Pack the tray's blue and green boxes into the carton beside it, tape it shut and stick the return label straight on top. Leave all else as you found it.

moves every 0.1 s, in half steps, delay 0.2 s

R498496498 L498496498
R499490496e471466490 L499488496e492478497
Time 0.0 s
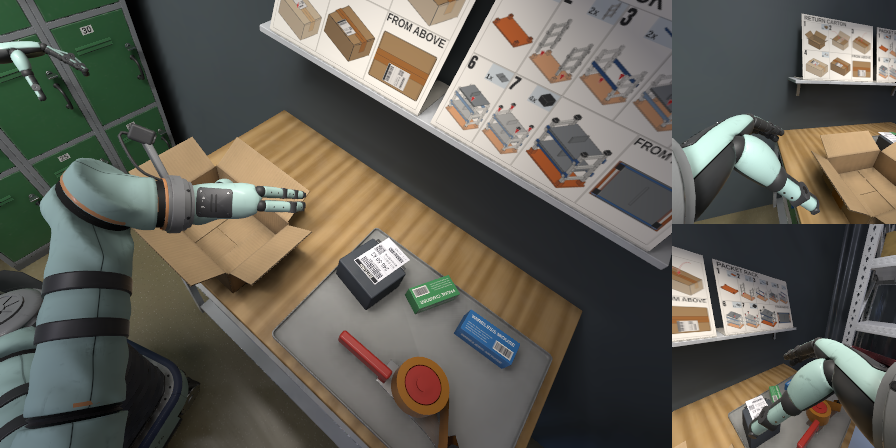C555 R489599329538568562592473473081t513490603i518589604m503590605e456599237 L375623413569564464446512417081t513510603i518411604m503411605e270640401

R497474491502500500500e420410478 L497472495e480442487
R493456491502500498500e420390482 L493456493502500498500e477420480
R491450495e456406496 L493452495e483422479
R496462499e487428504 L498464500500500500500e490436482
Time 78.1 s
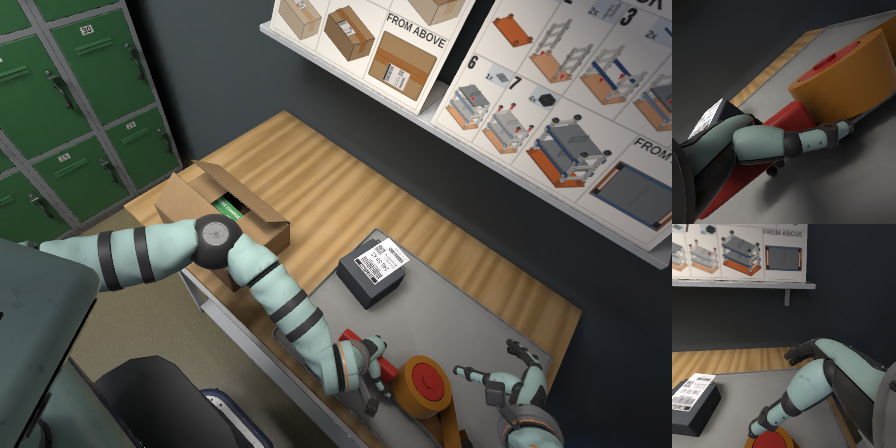C555 R573630283475574562593500538081t513490603i518590604m503590605e541594176 L542695296511599491434500424004t581493578i517477569m504476572e466628326

Lt486473506m501499494
Lt483471503m501499493
Lt479472502
Lt477474501i499502493
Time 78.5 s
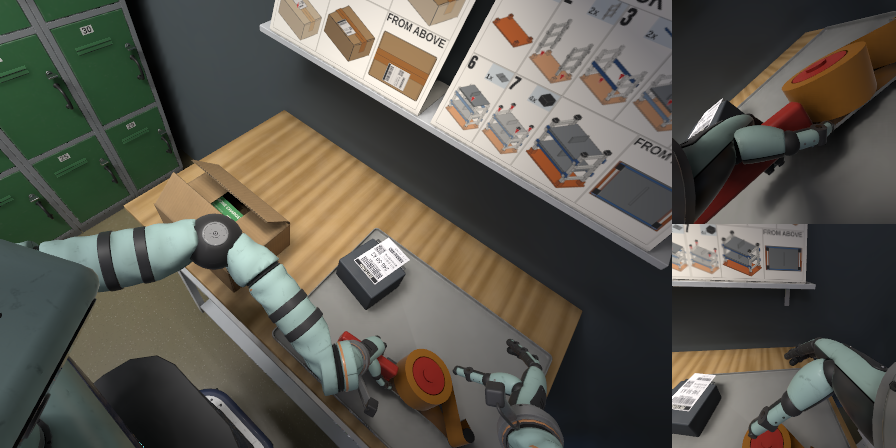C555 R573630283475574562593500538081t513490603i518590604m503590605e541594176 L542695296511599491434501425000t571474586i516474571m505475568e465628326

Lt479476500
Lt483479500
Lt487480498
Lt487482498
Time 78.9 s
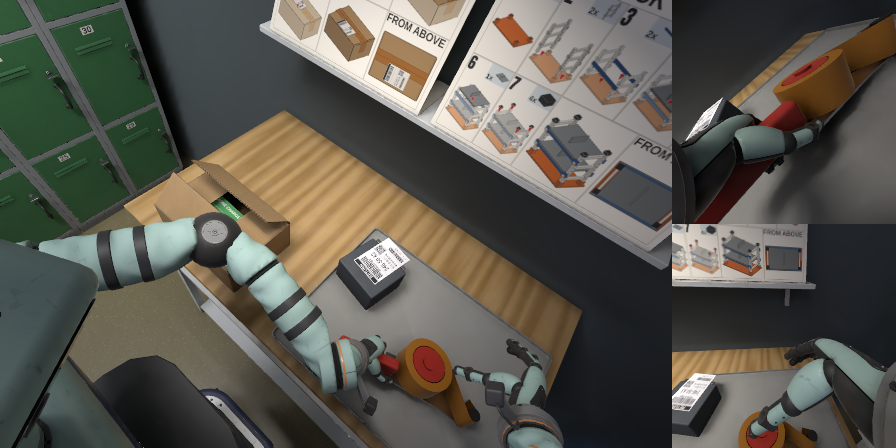C555 R573630283475574562593500538081t513490603i518590604m503590605e541594176 L542695296512599490434500425000t568464586i516473571m505474568e465628327

hold
hold
L498484500
L496470499
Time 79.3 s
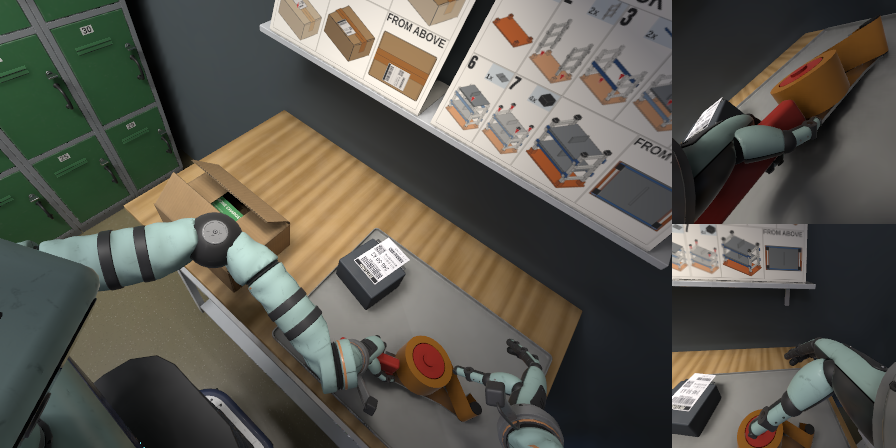C555 R573630283475574562593500538081t513490603i518590604m503590605e541594176 L542695296512599490434500425000t568462585i516473571m505474567e465628327

L495450503504500503500
L493432507506504503500
R496496499 L487420516512512502500
L481416530518520503500
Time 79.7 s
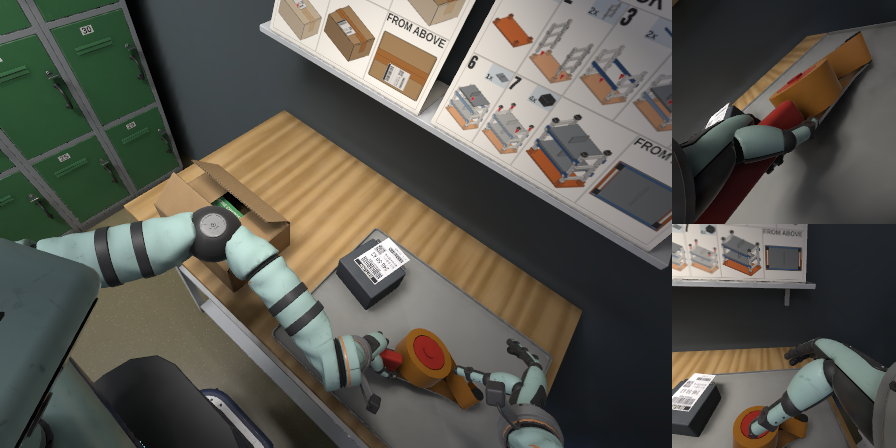C555 R573630283474574562593500538081t513490603i518590604m503590605e541594176 L542686297509599492433500426000t566459585i516473571m505475566e465622328

L478420537521524505500
L476428541521526505500
L474432541521528505500
L474434541523528505500
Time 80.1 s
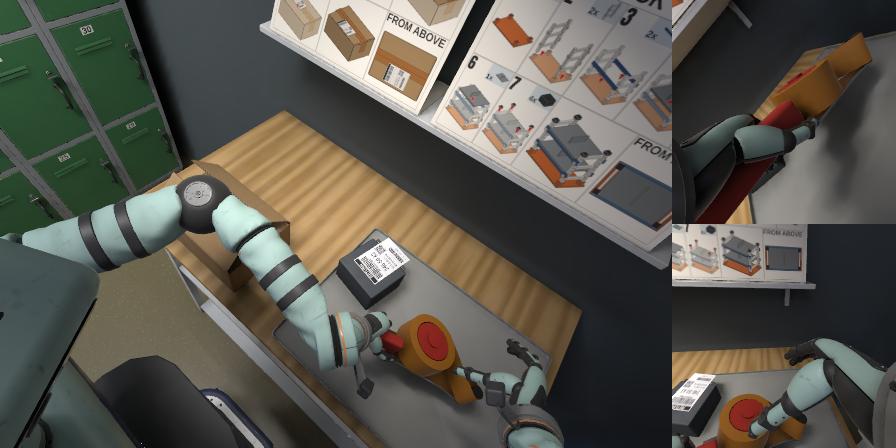C555 R573630283474574562593500538081t513490603i518590604m503590605e541594176 L538672304505600503423506437000t566459585i516473571m505475566e462613334

L474434541523528505500
L474434541521528505500e467462530
L474434541521528505500e463460529
L474434541521528505500
